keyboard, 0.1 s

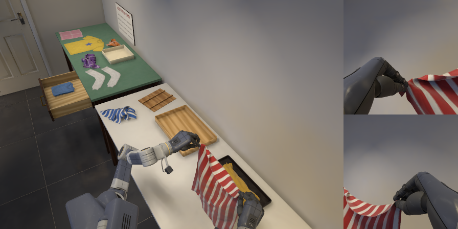R 267 838 492, 2 43 90, 54 -76 35, 0, tips 14 41 125, 23 49 125, 4 48 126, -13 47 122, -28 49 110. L 119 838 746, 73 58 37, -51 82 -26, 0, tips 14 -43 125, 23 -47 125, 3 -55 127, -13 -47 122, -27 -48 109. Base. Camera 2159, 0 66 75, 100 0 0

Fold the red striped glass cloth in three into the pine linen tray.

-
